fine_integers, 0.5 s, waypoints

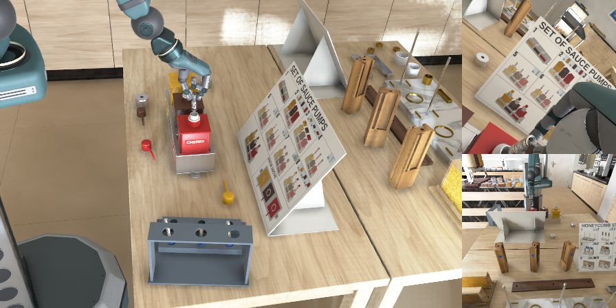R 490 -186 1032, 0 0 -100, 91 -43 0, 2, tips 15 34 124, 16 58 126, 6 45 64. Base. Camera 24 -1144 1723, 41 65 -64, 88 -48 7
49018,-18648,103186,26516,16841,-35,222,1501,3390,12431,1584,5769,12565,636,4456,6385,0,0,0

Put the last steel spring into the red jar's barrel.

49157,-18258,103125,26574,16912,5,14,1584,4111,12237,1699,5042,12342,628,4452,6365,1,0,3
